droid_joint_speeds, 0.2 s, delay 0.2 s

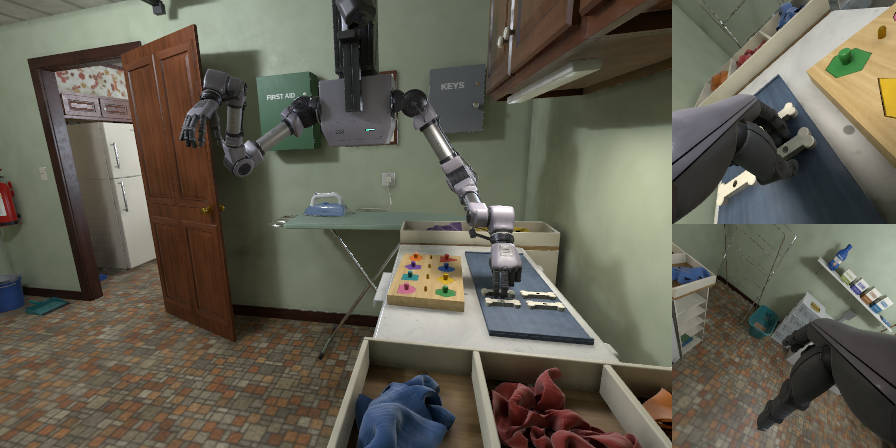R joints 36 42 127 48 -115 26, 486 -386 488, 0 0 -100, 100 0 0, 96, tips 15 -12 123, 26 105 124, 5 106 125, -16 106 122, -40 102 103. L joints -7 31 85 35 -42 -6, 434 475 25, 1 0 -100, -100 2 -1, 33, tips 15 -23 124, 23 -71 125, 5 -71 125, -11 -40 66, -27 -38 59. Torso joints 792. Base. Camera 1447 275 460, -94 -26 -22, -25 97 -5

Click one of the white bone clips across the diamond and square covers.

[0.00, 0.00, 0.00, 0.00, 0.00, 0.00, 0.00, 0.000, 0.000, 0.000, 0.000, 0.000, 0.000, 0.000, 0.000, 0.000, 0.000, 0.000, 0.000, 0.000, 0.000, 0.000, -0.01, 0.02, 0.04, 0.00, -0.02, 0.03, 0.70, 0.001, -0.022, -0.002, 0.000, 0.015, -0.004, 0.000, 0.022, 0.000, 0.000, 0.000, 0.000, 0.000, 0.000, 0.000, 0.000, 0.000, 0.000, 0.00]
